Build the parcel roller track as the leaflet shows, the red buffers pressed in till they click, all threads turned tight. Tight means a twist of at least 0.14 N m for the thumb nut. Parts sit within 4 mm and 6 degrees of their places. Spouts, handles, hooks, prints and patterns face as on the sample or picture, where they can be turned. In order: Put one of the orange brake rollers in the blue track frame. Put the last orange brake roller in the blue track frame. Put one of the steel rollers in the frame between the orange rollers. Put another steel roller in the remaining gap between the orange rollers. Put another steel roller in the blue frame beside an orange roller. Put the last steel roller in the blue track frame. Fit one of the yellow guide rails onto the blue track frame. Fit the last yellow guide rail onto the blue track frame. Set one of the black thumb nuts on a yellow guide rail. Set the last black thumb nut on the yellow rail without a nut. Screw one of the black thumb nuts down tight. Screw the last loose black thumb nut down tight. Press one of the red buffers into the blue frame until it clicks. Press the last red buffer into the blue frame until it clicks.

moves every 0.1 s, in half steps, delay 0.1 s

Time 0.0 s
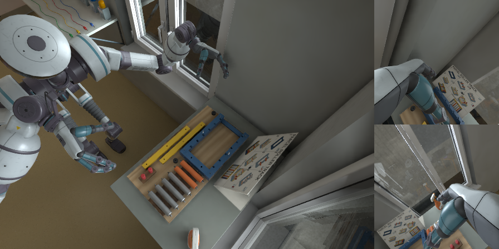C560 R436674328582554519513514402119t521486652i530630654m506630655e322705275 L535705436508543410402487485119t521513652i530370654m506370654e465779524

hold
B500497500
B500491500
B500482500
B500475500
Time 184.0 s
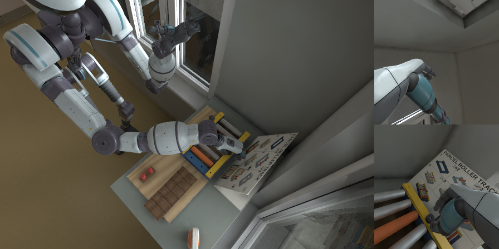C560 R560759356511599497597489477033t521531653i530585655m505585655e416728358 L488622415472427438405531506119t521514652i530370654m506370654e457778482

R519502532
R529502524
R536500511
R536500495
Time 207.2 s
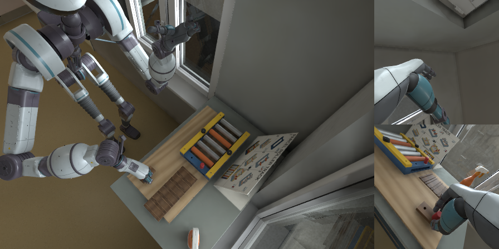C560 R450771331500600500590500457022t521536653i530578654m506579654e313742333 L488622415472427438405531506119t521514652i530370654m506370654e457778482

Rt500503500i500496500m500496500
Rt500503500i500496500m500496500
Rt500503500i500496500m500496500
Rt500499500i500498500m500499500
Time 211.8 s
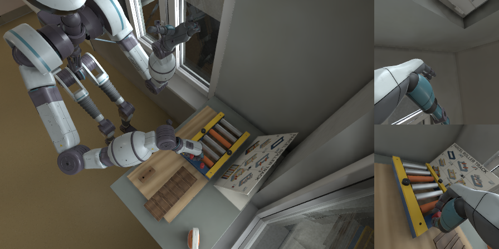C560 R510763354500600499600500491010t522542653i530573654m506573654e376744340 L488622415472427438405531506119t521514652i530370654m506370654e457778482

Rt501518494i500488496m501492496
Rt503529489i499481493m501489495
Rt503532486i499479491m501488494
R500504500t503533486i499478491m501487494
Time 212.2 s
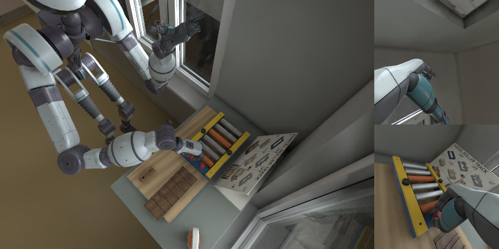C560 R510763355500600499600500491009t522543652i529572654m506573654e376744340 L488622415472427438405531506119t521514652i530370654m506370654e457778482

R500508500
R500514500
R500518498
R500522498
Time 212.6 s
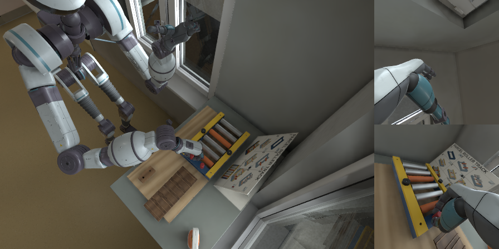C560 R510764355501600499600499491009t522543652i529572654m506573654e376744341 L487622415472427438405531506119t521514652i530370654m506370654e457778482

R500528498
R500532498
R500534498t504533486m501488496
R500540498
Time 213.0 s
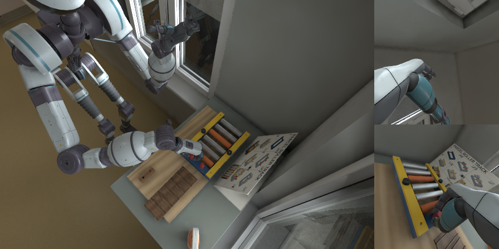C560 R510764355501600499600498491009t522543652i529572654m506573654e376744341 L487622416472427438405531506119t521514652i530370654m506370654e457778482

R500544498
R500550498
R503506497501500502500
R501504498 L509504494
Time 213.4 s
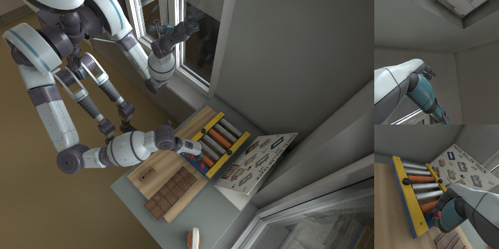C560 R510764355502600499600498491009t522543652i529572654m506573654e376745341 L487622416472427438405531506119t521514652i530370654m506370654e457778482

hold
hold
hold
hold
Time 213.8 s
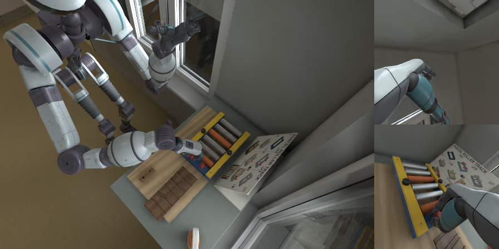C560 R511764355501600499600498491009t522543652i530572654m506572654e376744341 L488622415472427438405531506119t521514652i530370654m506370654e457778482

R500502498501500504500
R498496499
R500496500
hold
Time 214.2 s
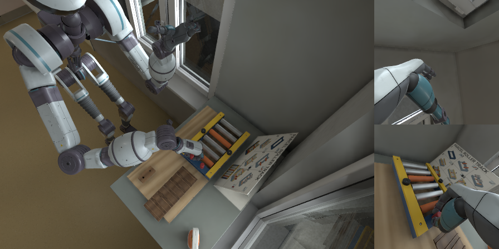C560 R511764355500600499600500491009t522542652i530572654m506572655e377744341 L488622415472427438405531506119t521514652i530370654m506370654e457778482

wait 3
R498494499t502518494i500489496m500494497
Rt500501500i500500501m500499500
R498492500t500499500i500501500m500501500
R498490500
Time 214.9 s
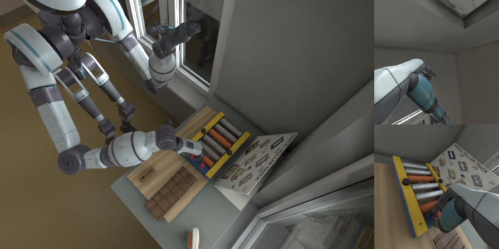C560 R510763355500600499600500491012t522541653i530573655m506574655e377744341 L488622415472427438405531506119t521514652i530370654m506370654e457778482

R500484500t500500499i499500499m500500499
R500474500t500499499m500500499
R500452500t500495500i500503499m500504499
R496432501500500498500t499491500i500508499m501510499
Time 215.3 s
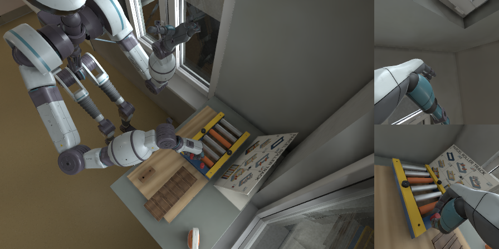C560 R510758355500600499600500491016t522539652i529575654m506576654e378742340 L488622415472427438405531506119t521514652i530370654m506370654e457778482

R482414509498500490500t499489501i500512500m500512500
R461410518494500485500t500490501i500512501m500511501
R439416528490500476500i500507501
R424428534486500471500t500497500m500502500e420510477
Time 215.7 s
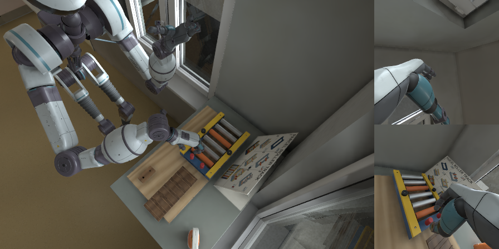C560 R504740357511599495599489491041t522527653i530589655m506589655e373740336 L488622415472427438405531506119t521514652i530370654m506370654e457778482

R424442534486500471500
R433450530489498474500
R452468523493498481500
R469480514495500487500
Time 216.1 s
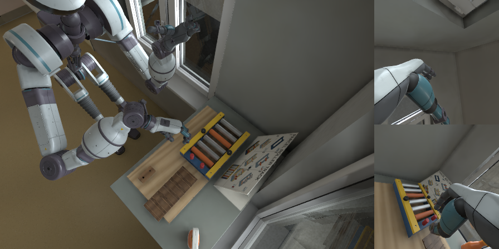C560 R492730363528595487596471493042t521527653i530589655m506589655e361742333 L488622415472427438405531506119t521514652i530370654m506370654e457778482

R487490507
hold
hold
R500502500
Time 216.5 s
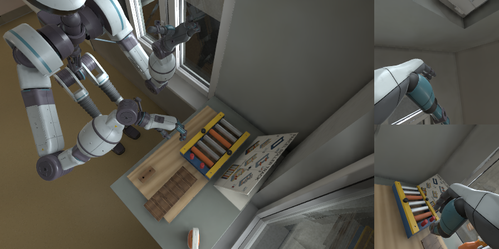C560 R490728364532594485594467494042t521526653i530589655m506589655e356743333 L488622415472427438405531506119t521514652i530370654m506370654e457778482

hold
hold
hold
hold
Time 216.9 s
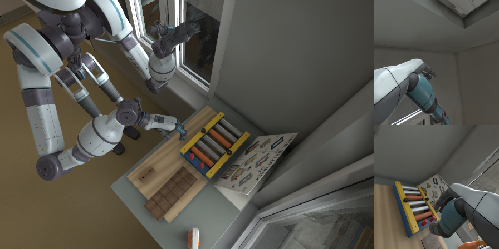C560 R489728364531594486594467494042t521526653i530589655m506589655e356743333 L488622415472427438405531506119t521514652i530370654m506370654e457778482

hold
hold
hold
hold
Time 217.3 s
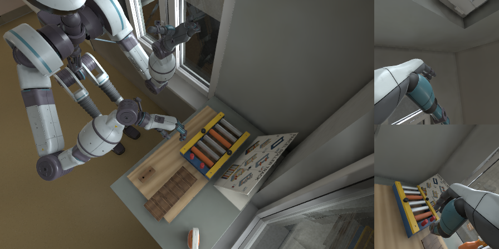C560 R489728364531594486594467494042t521526653i530589655m506589655e356743333 L488622415472427438405531506119t521514652i530370654m506370654e457778482

done
